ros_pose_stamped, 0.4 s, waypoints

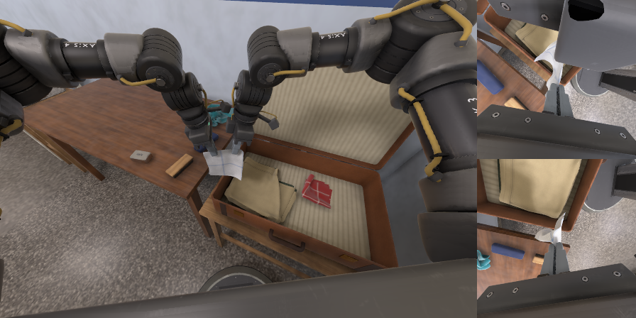R 500 -33 333, 0 23 -97, -100 0 0, 2. L 500 38 332, 0 -23 -97, -100 1 0, 3. Base. Head -6 49. Camera 128 -8 711, 66 -7 -75, -10 -100 0
right_pose: {position: {x: 0.5004, y: -0.0330, z: 0.3328}, orientation: {x: -0.702, y: 0.703, z: 0.082, w: 0.081}}
right_gripper: {position: 0.0018}
left_pose: {position: {x: 0.4996, y: 0.0380, z: 0.3324}, orientation: {x: 0.701, y: -0.704, z: 0.082, w: 0.082}}
left_gripper: {position: 0.0027}
base: {forward: 0.0000, left: 0.0000, turn_left: 0.000}
head: {pan: -0.100, tilt: 0.851}

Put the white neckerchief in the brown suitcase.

right_pose: {position: {x: 0.5004, y: -0.0332, z: 0.3328}, orientation: {x: -0.701, y: 0.703, z: 0.081, w: 0.081}}
right_gripper: {position: 0.0000}
left_pose: {position: {x: 0.4996, y: 0.0378, z: 0.3325}, orientation: {x: 0.700, y: -0.704, z: 0.082, w: 0.082}}
left_gripper: {position: 0.0003}
base: {forward: -0.0001, left: 0.0000, turn_left: -0.228}
